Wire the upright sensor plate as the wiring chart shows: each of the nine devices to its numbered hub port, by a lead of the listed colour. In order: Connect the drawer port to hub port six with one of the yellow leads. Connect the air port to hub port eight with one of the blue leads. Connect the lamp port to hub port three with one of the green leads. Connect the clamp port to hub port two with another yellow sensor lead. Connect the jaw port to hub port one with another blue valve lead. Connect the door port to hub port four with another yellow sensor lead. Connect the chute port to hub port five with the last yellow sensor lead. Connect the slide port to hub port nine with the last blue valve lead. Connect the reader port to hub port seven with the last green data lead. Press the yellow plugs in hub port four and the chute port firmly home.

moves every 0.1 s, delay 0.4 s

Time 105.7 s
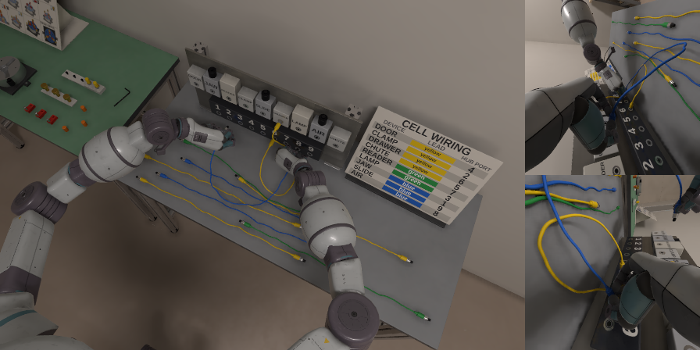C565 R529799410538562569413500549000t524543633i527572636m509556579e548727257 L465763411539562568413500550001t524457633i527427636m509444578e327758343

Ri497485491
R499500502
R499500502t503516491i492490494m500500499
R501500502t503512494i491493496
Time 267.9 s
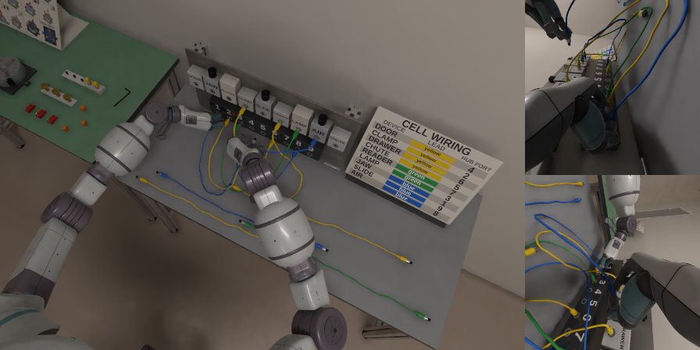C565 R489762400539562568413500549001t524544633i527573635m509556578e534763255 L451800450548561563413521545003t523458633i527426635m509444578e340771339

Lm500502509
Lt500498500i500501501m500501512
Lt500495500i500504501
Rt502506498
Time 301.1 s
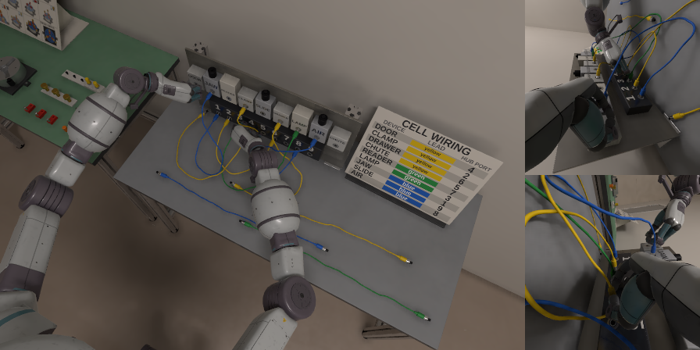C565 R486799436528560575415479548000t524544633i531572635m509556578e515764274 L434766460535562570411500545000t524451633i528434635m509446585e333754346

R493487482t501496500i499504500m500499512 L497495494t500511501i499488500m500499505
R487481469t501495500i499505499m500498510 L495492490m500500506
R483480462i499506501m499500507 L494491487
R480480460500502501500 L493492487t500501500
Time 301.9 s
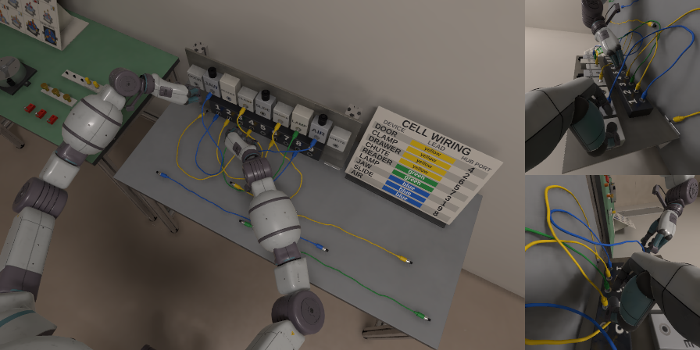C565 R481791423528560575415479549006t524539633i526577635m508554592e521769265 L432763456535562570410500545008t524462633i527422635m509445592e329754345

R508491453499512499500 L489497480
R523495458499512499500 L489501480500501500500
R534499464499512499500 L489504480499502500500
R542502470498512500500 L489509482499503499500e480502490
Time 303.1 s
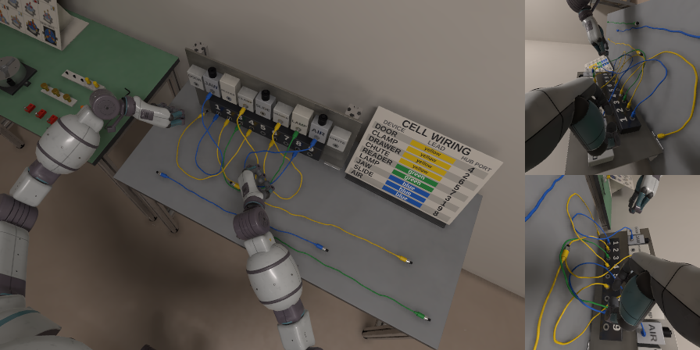C565 R503784376557563553444482581007t524539633i527578636m508554593e527791230 L420768435541562567414502551007t524461633i527423635m509446593e306759334

R546504476498514499500 L500525505500504499500
R546503476498514499500 L501524507500504500500
R545504476498514499500 L503522508499504500500
R545504476498513499500 L503520510499504499500
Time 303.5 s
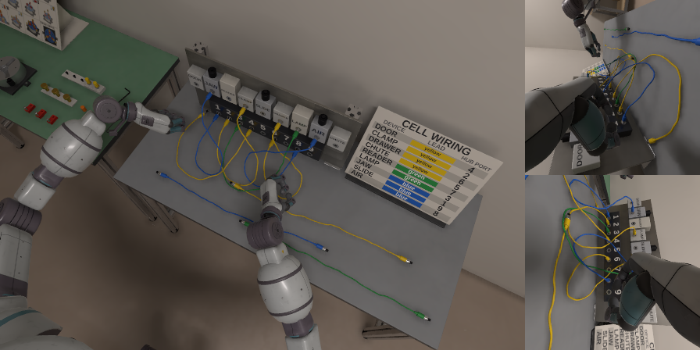C565 R522786365567563540461484591007t524539633i527578636m508554593e531792220 L419778435545562564417503556007t524461633i527423635m509446593e306763332

R546503476498513499500 L504520512500504499500
R545503476498514500500 L505519514500504500500
R545504476499514500500e507496487 L507518515500504500500
R546504476499513499500e508494487 L508515517500504500500
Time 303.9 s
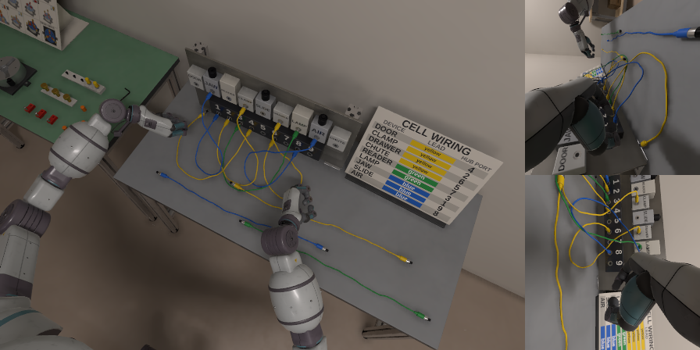C565 R542787354573563524479486597007t524539633i527578636m508554593e533792213 L419788438550562561421504561007t524461633i527423635m509445593e311767332

R545503476498513499500e507495488 L508515518499503500500
R545503475498513499500e506495490 L509512518499503500500
R545504476499513499500e506495490 L509512518500503500500
R545504476499512499500 L509510518500503500500
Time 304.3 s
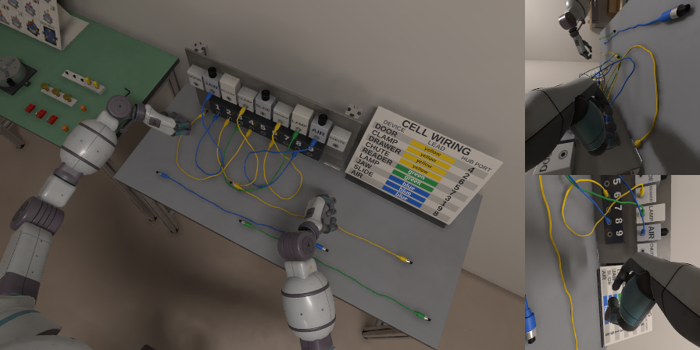C565 R561788343577564509498488599007t524539633i527578636m508554593e536791207 L422796444554561557425505566007t524461633i527423635m509445593e321769335

R545505477498512499500 L509509517500502500500
R545508478498511500500 L509507516500502501500
R545511479499511500500 L508506516500502501500
R545515480499511499500 L507504515500502500500
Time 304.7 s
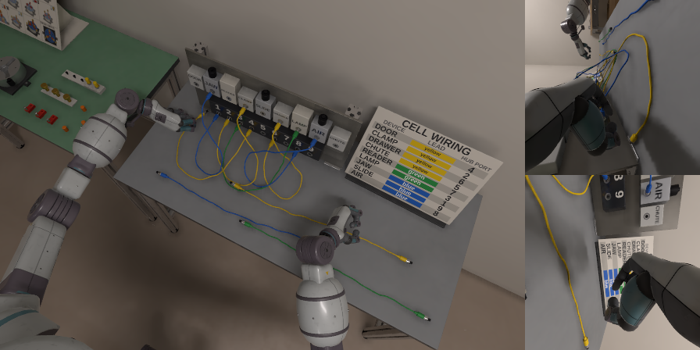C565 R583790331577563492518490598007t524539633i527578636m508554593e540788200 L426802452559561553429507570007t524461633i527423635m509446593e337765342

R544519482499511499500 L507505513
R540521486499509499500 L506505512500500501500
R535520489499508499500e502498502 L505504510
R529519491500506499500 L504502507500500501500
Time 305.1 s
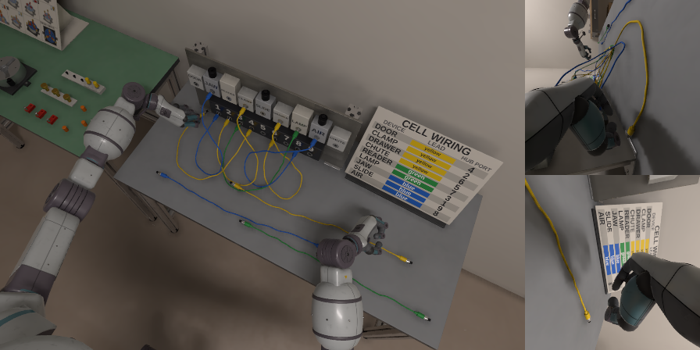C565 R602795321575562478534492594007t524539633i527578636m508554593e541787198 L429804459561561551432507573007t524461633i527423635m509446593e352757347

R523516493500504499500 L503501504e530468508
R512510496500501500500 Le521477505
R504503499
hold
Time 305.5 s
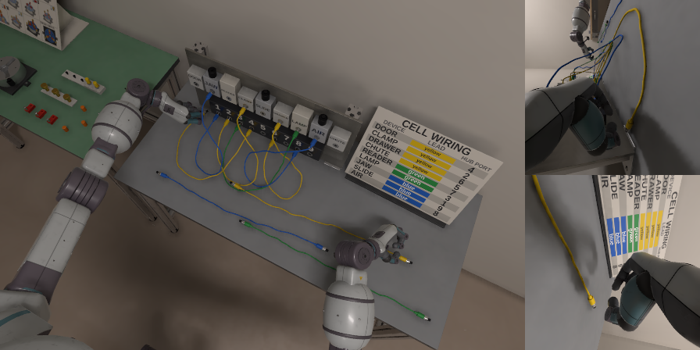C565 R616802316572562468545493589007t524539633i527578636m508554593e541786199 L432806462561561551432507573007t524461633i527423635m509445593e362749351

hold
hold
hold
hold
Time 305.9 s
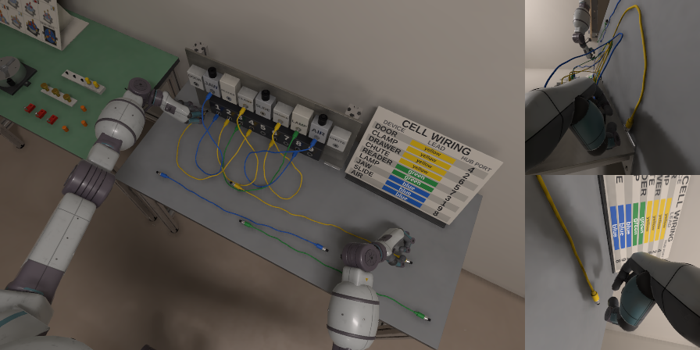C565 R620806314571562467547493588007t524539633i527578636m508554593e542786199 L432806463561561551432507573007t524461633i527423635m509445593e370741353

hold
hold
hold
Le508492502
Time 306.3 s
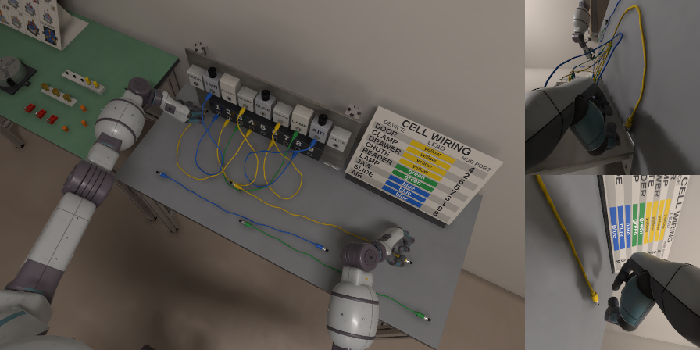C565 R620806314572562467546493588007t524539633i527578636m508554593e542786199 L432806463561561551432507573007t524461633i527423635m509445593e370741353

hold
L501499499
hold
L501499500
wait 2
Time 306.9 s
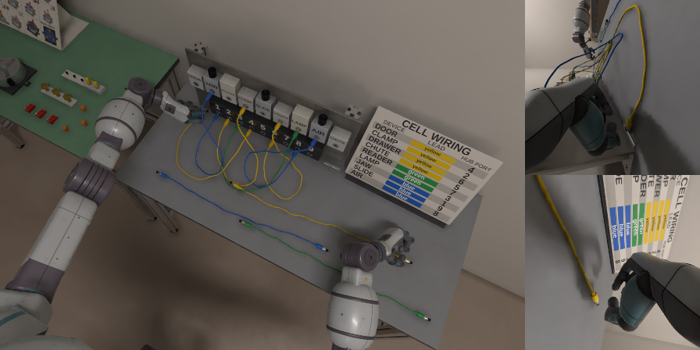C565 R620806314572562467546493588007t524539633i527578636m508554593e542786199 L432806463561561551432507573007t524461633i527423635m509445593e372738353

hold
L500501500e484519498
Le482521497
hold
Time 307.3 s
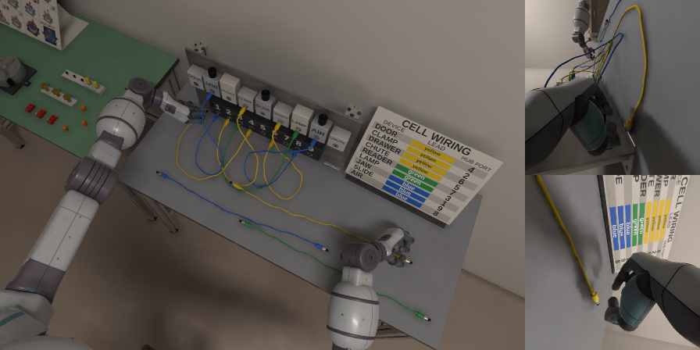C565 R620806314572562467546493588007t524539633i527578636m508554593e542786199 L432806463561561551432507573007t524461633i527423635m509445593e374736353

hold
hold
L501500500
L500500500e496504500
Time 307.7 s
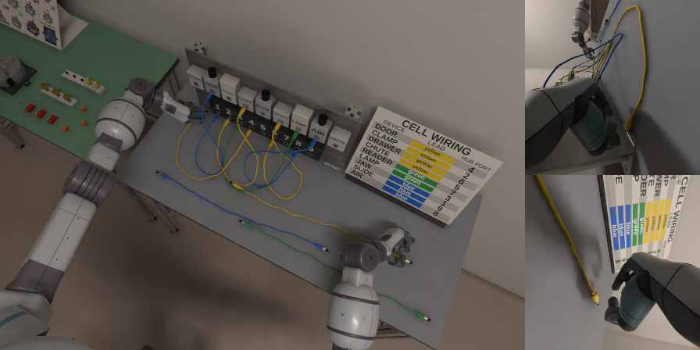C565 R620806314572562467546493588007t524539633i527578636m508554593e542786199 L432807463560562550432506573007t524461633i527423635m509445593e369741353

R498500499 L498500499e487513498 B501499500
R496499497 L496501497e479521497 B503498500
R495500496 L495500496e476523494 B506497500
R494501495 L493501495e475522494 B509497500
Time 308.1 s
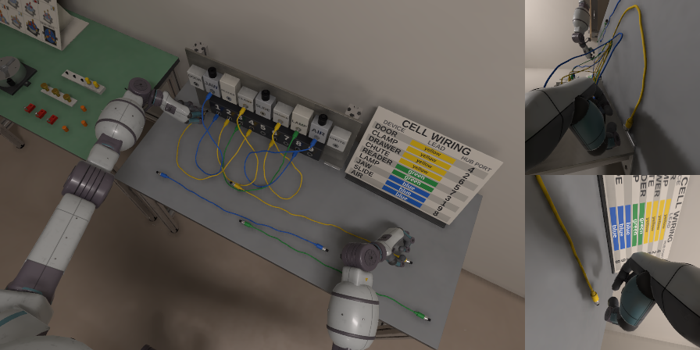C565 R620806314572562467546493588007t524539633i527578636m508554593e542786199 L433806463561561551432507573007t524461633i527423635m509445593e369742352

R492501494 L491501494 B511496500
R489501492 L490501492 B512495500
R488500491 L488500491 B513494500
R488500491 L488499490 B513493500
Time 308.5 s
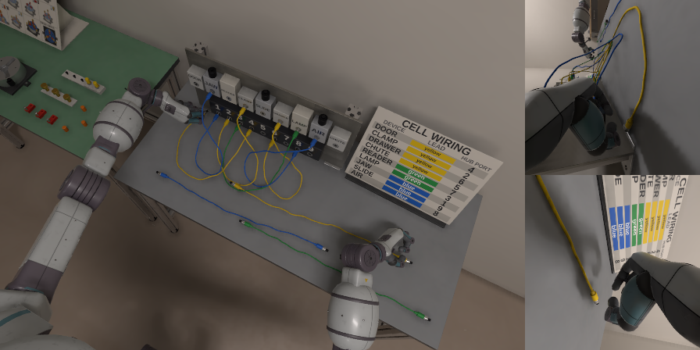C565 R620805314572562467546493588007t524539633i527578636m508554593e543786199 L432806463560562551432506573007t524461633i527423635m509445593e363748352

R489501491 L488500491 B514493500
R489501491 L489501491 B514493500
R489500491 L488501492 B513494500
R489501492 L489501492 B512495500
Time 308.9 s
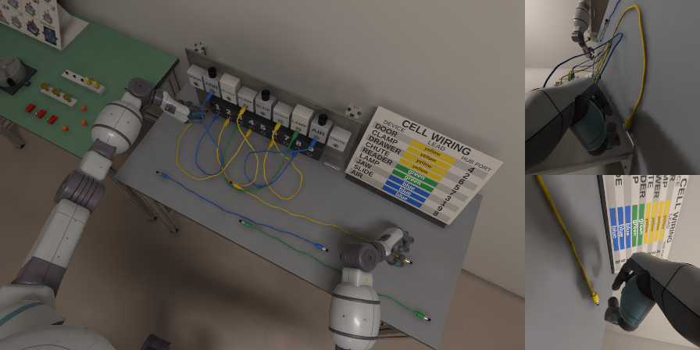C565 R620805314572562468546493588007t524539633i527578636m508554593e547788198 L432806463560562551432506573007t524461633i527423635m509445593e355758352

R490499493 L490499493 B511495500
R492499494 L492499494 B509496500
R495500496 L494501496 B506497500
R497500497 L497500497 B504498500
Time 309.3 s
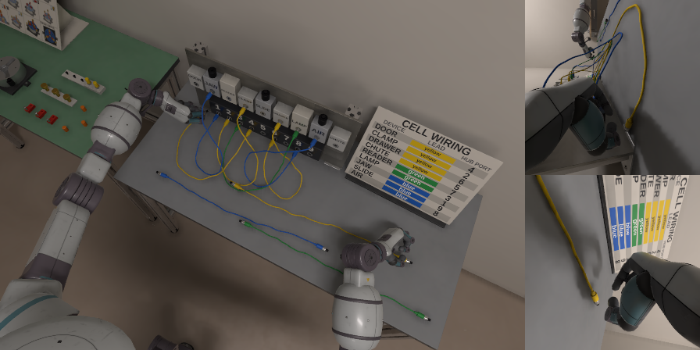C565 R620806314572562468546493588007t524539633i527578636m508554593e551789197 L432807463560562551432506573007t524461633i527423635m509445593e351763352

hold
hold
hold
L503510504
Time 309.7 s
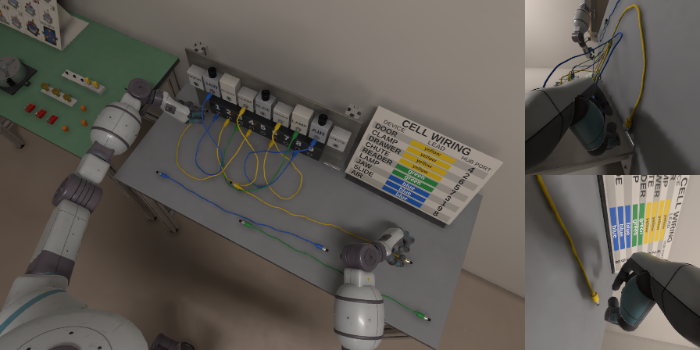C565 R620806314572562467546493588007t524539633i527578636m508554593e554789197 L432807463560561551432506573007t524461633i527423635m509445593e350764353

L506519508
L508522510
L507516509
L504511505
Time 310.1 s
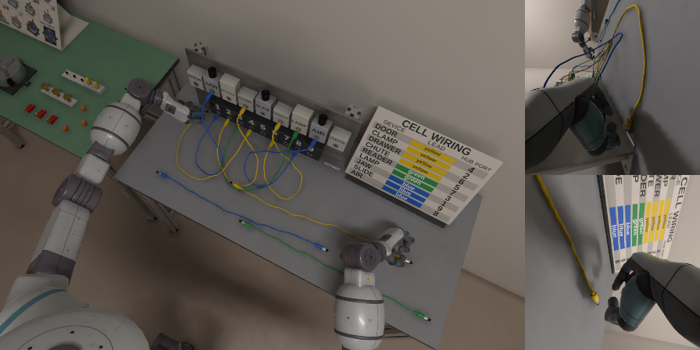C565 R620805314572562467546493588007t524539633i527578636m508554593e554789197 L432807463561561551432506573007t524461633i527423635m509445593e352764353

L502507501
L502504497
L505502494
L504502495
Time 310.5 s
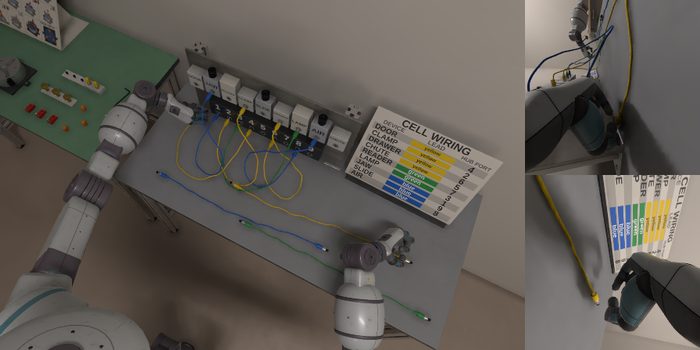C565 R620806314572562467546493588007t524539633i527578636m508554593e554789197 L435815467561561550433507574007t524461633i527423635m509445593e362762356

L501502498t501499500
L499504501
L498507502
hold
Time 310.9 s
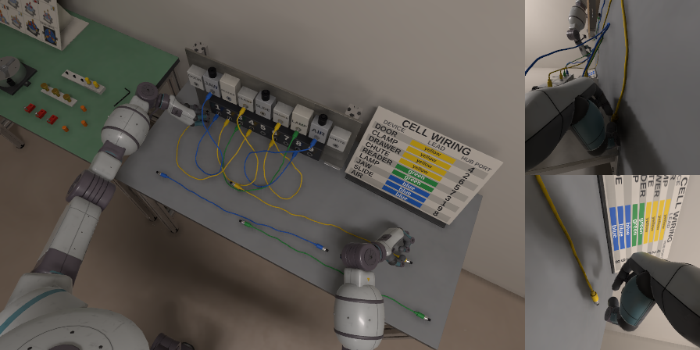C565 R620806314572562467546493588007t524539633i527578636m508554593e554789197 L437816465561561551432507573007t524461633i527423635m509445593e360764354

hold
L500504501499500500500t501501501
hold
Lt501502501
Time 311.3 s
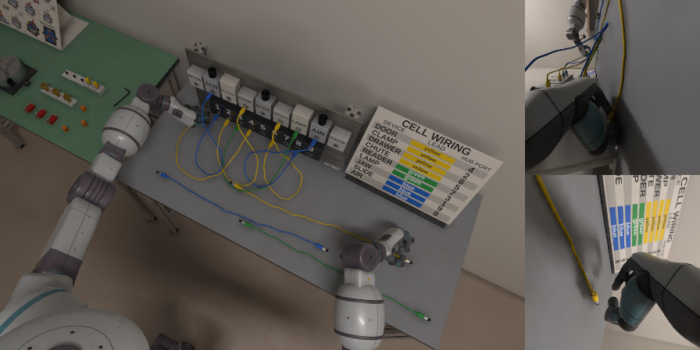C565 R620805314572562467546493588007t524539633i527578636m508554593e554789197 L436817466561561551432507573005t524460633i527422635m509445593e361763355

Lt501500501i500502500
Lt501497501i500505500
hold
Lt501497500i501505500
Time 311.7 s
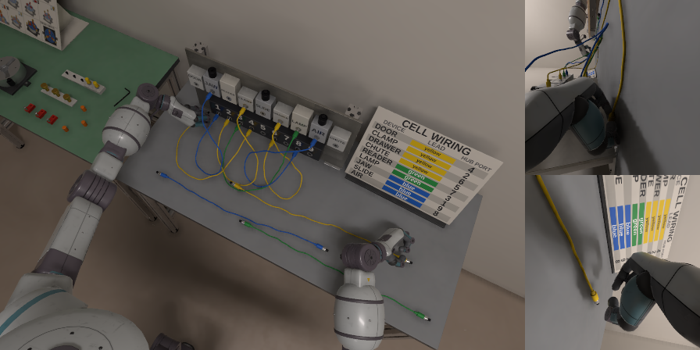C565 R620806314572562467546493588007t524539633i527578636m508554593e554789197 L436817466561561550432507573005t524459632i527422635m509445593e362763355

Lt501501500i500501500
Lt501496498i501505498m500500498
Lt502491495i502509495m500501496
Lt502488494i502512494
L499503500m500500496
L498498499t501489495i502513494m500500496
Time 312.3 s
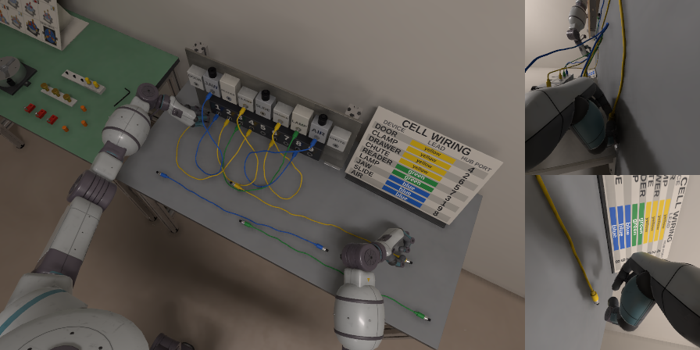C565 R620805314572562467546493588007t524539633i527578636m508554593e554789197 L436817466561561550432507573002t524458633i527426635m509445593e362763355

L497492497m500500496
L496485496t501490496i502511495m500500496
L495481496t501494498i501507497m500500496
L495480495t501496498i501506497m500500496
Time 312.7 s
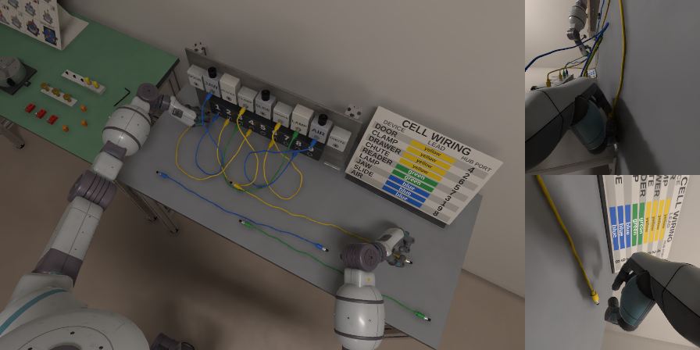C565 R620806314572562467546493588007t524539633i527578636m508554593e554789197 L436817466561561550432507573000t524456632i527426635m509446588e362763355

L495483495m500500496
L496489497m500499497
hold
hold
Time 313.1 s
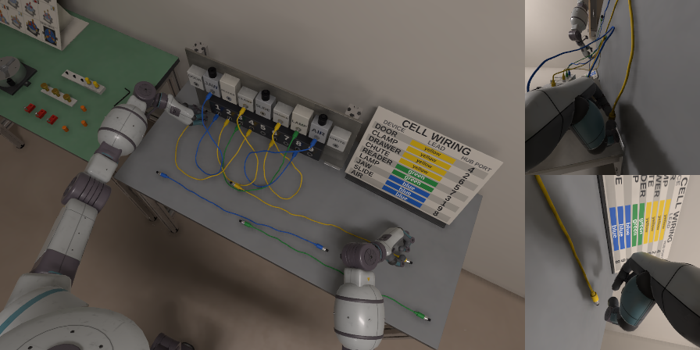C565 R620805314572562467546493588007t524539633i527578636m508554593e554789197 L435812464561562550432507573000t524456632i527427635m509446583e356765354

hold
L495493494e485501497
L489485487500499500500e470504491
L484476481501496501500t500495498m500499500
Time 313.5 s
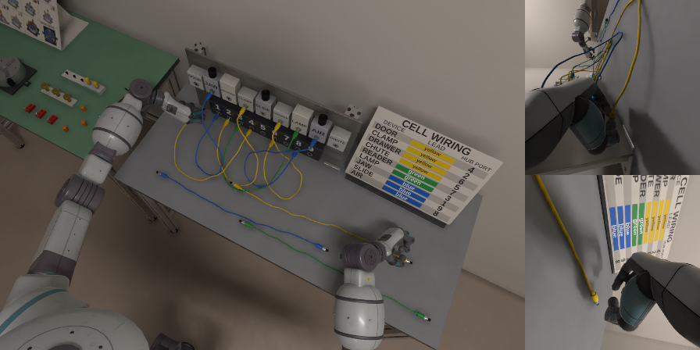C565 R620805314572562467546493588007t524539633i527578636m508554593e554789197 L433807463561562550432507573000t524457632i527427635m509445579e352765353

L484469478501492501500t501493498i502507497
L486463477501490501500t501492497i502509496
L490457480501488501500t501490496i502510495
L496452485502487501500t501489495i501511494e462487490
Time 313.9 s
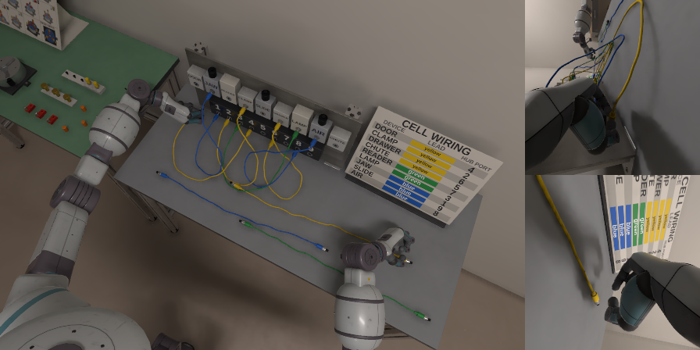C565 R620806314572562467546493588007t524539633i527578636m508554593e554789197 L431805461560562551432507573000t524457632i527427635m509445579e346766351

L501452490502488502500t502488494i502512493e472482496
L506455496501490501500t502490495i502511494e485482503
L509460503501492501500t502491496i502510495m500500499
L512473511t501495498i501506497
